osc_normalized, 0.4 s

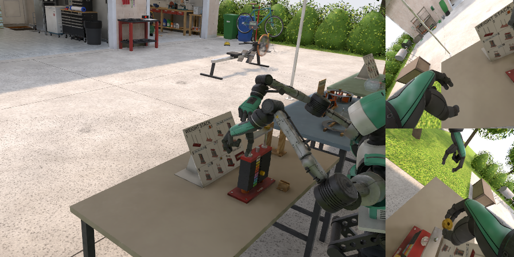R 576 59 351, 0 1 -100, 26 97 1, 23, tips 15 27 124, 24 65 125, 6 65 125, -10 43 56, -22 42 51. L 540 340 362, 1 0 -100, -100 1 -1, 48, tips 15 -15 124, 24 -78 126, 6 -78 125, -10 -41 66, -21 -39 60. Base. Camera 230 1488 907, 37 -85 -37, -91 -41 5

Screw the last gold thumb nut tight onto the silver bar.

[-0.031, -0.165, -0.094, -0.012, -0.009, 0.001, 0.82, 0.000, 0.000, 0.000, 0.000, 0.000, 0.000, 0.000, 0.000, 0.000, 0.000, 0.000, 0.000, 0.000, 0.000, 0.000, 0.000, 0.000, 0.000, 0.000, 0.000, 0.000, 0.00, 0.000, 0.000, 0.000, 0.000, 0.000, 0.000, 0.000, 0.000, 0.000, 0.000, 0.000, 0.000, 0.000, 0.000, 0.000, 0.000, 0.000, 0.000]
